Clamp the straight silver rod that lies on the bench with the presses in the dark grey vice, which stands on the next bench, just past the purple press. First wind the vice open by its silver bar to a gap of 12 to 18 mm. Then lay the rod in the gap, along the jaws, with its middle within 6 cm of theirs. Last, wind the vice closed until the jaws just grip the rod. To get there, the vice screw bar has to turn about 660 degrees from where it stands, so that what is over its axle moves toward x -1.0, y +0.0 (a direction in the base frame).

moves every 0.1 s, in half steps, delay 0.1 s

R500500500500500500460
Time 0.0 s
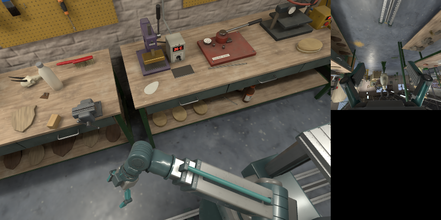C556 R441685283448577464556499417096e493650296

R500500500509488505460
R500500500522468514460
R500500500539442528500
R500500500554420538460
R500500500563406543460
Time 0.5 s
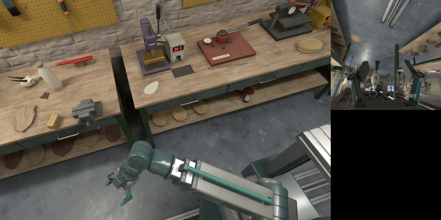C556 R441685283447577464571517431074e493650296

R500500500569398546460
R500500500570396547460
R500500500571394549462
R500500500571394549500
R500500500571396549500
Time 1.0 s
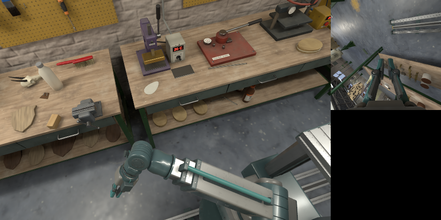C556 R441685283448577464580559511002e493650296

R500500500572396548500
R500500500572396548500
R500500500569398546500
R500500500563406543500
R496504507553428533500
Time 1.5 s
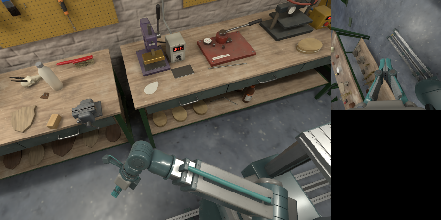C556 R441685283448577464522553582000e493650296

R489510517541458522500
R476522532534484513500
R465532549535498512500
R455540562539504512500
R451544571545506513500
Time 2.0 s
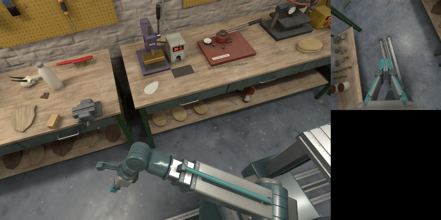C556 R437689288444579475494527596000e492652296

R449546575549506510500
R448548576550506509500
R448548576550506509500
R448548576551506507500
R448548576550508504500
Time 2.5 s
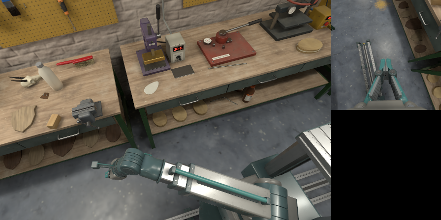C556 R426699304438579504497492600000e485660295

R446548575550508504500
R448548576551508502500
R448546576552508501500
R449546575550510500500
R447546574549510497500
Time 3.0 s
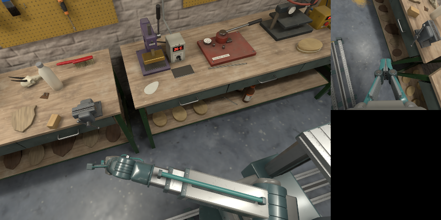C556 R415709320438570535502457590000e476671294

R446546575549510497500
R448546576548510494500
R448546576548512494500
R449546575549514492500
R449548575548514491500
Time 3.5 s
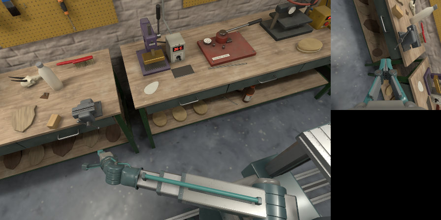C556 R405719336444556561506429570000e462685295

R447546574549514490500
R447546574547516489500
R450546573545516488500
R450546573546518486500
R450546573544518485500
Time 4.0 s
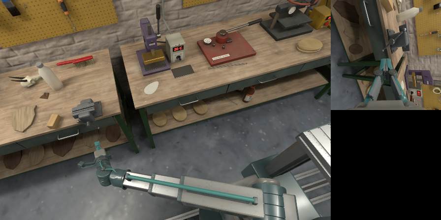C556 R394729351455535582505409542000e445703299

R450544573544520485500
R452542569542520486500
R459536560533518488500
R469528545525514491500
R480518528517508493500
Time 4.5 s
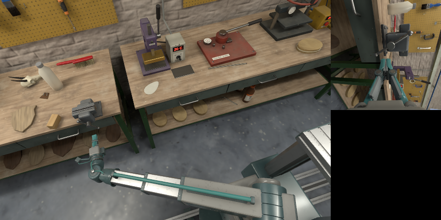C556 R384737365470513594500401514000e426723305

R491510513509504496500
hold
hold
R501500503
R507496517
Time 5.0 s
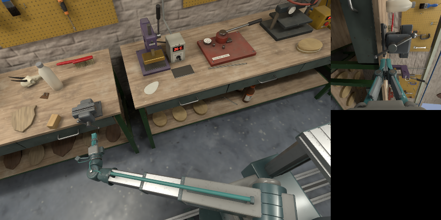C556 R382739368472508596497400508000e421728308

R515494535
R523490558
R528490574
R519496578
R505506571
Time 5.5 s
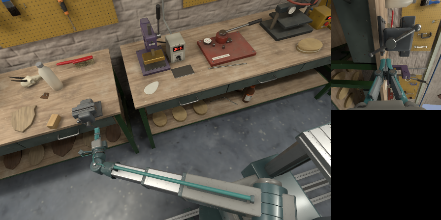C556 R386738378472509596497400508000e424727315

R491522554
R480534537
R471544516
R460548499
R442544485
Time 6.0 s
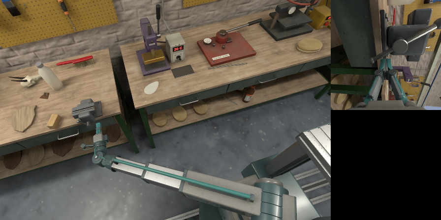C556 R383743387472509596498400508000e422731324

R422538476
R401524472
R394500469
R401466470
R409440472
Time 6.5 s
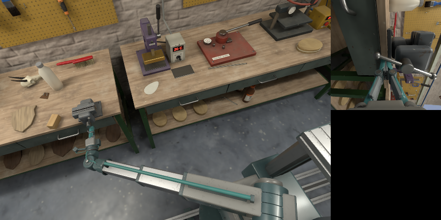C556 R370746383475508596498400508000e409736322

R432414479
R465396488
R507392499
R537394506
R567406515
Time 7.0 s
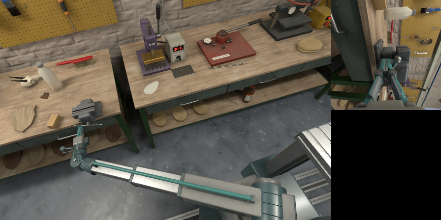C556 R361734380473511596498401510000e400723319

R592430522
R604474526
R605508529
R603540528
R593568525
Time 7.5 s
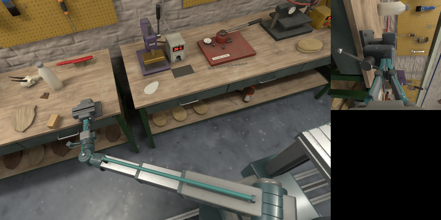C556 R375724383469509595498400509000e415714321

R566594517
R526606507
R485606494
R457604486
R425586478
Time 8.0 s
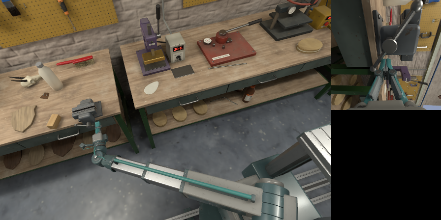C556 R384739386472507596499400507000e423728324

R406556472
R399516469
R399484469
R405454470
R417428474
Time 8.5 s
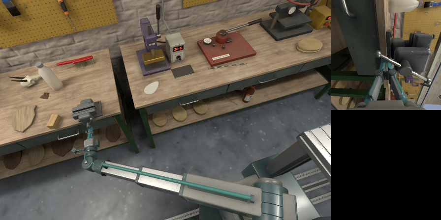C556 R369745382475508596499400508000e408735320

R447404481
R488392493
R525396504
R552400512
R580420520
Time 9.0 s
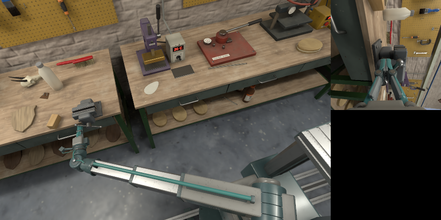C556 R362730379472510596497401510000e401721318

R598452525
R591484524
R579498522
R561502517
hold
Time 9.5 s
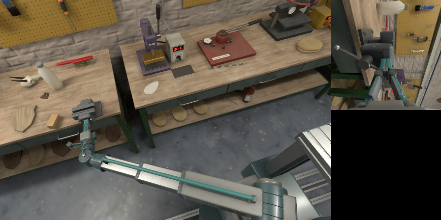C556 R376722382470509595498400508000e415713320

hold
hold
hold
hold
R508504502
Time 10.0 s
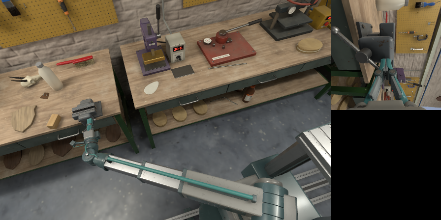C556 R379723383472508596498400508000e419714321

hold
R503500495
R498496483
R497494462
R503494440498500499500
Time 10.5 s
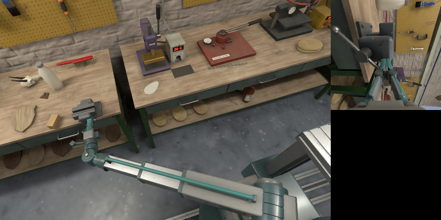C556 R379722382472508596498400508000e419714321

R525494436492500498500
R560494451483500498500
R591490478477500497500
R612488510472498497500
R621486533471498496500
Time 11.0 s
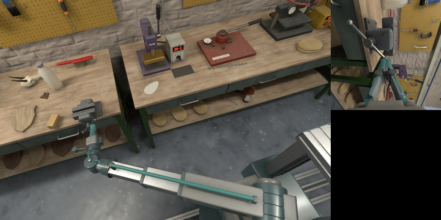C556 R389721373472518594496402517000e426709312

R625486546469498495500
R625484551469500495530
R626484554469500495500
R625482555469500495500
R622482556469500495500
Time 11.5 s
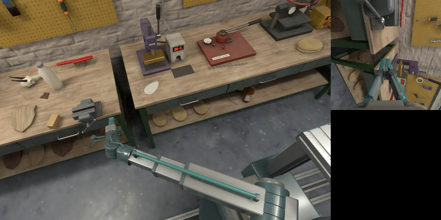C556 R415718382473539588492408539001e451695321

R621480558469500495500
R620480560469500495500
R620478560469500495500
R619476561469500495500
R618476563469500495500
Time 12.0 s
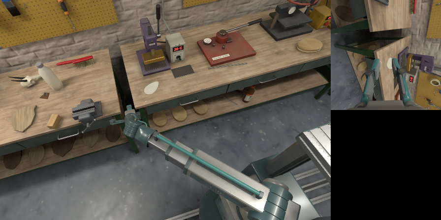C556 R440713395474559577489419558030e474682336

R617476565471500496500
R616476567471500496500
R616476567470502493500
R614474566470502493500
R614474568470502493500
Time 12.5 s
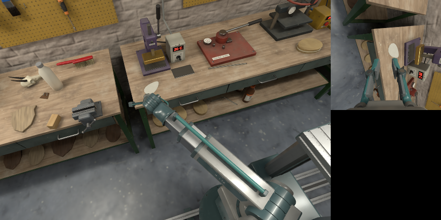C556 R465708409477575562486435574030e493670354

R614474568470502493500
R615472569470502493500
R613474565470500493500
R609474563472500494500
R593478554476500494500
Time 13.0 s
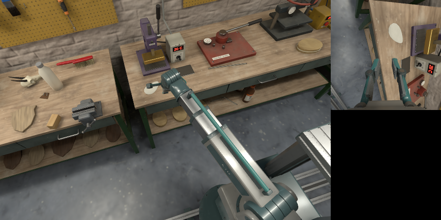C556 R489703422481588544484453587030e510659375

R573484541481502497500
R547488527488502498500
hold
hold
hold
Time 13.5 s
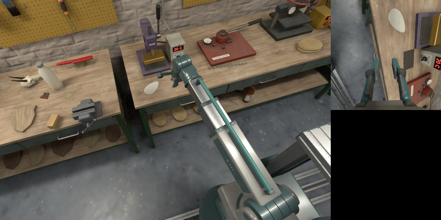C556 R501700430483592534484463592030e521653388

hold
B497500500
B487500500
B472500500
R506500501 B459501500
B449501500
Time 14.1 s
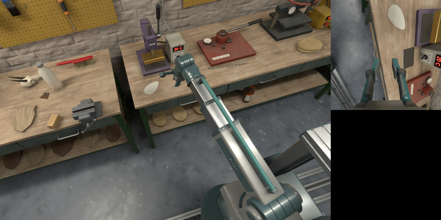C556 R504700430483593534484463592030e526653390

B443501500
B440501500
B441501500
B446501500
B455500500
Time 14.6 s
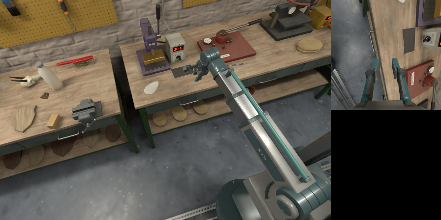C556 R536700440483593534484463592030e556653398

B467500500
B481501500
B493501500
hold
hold
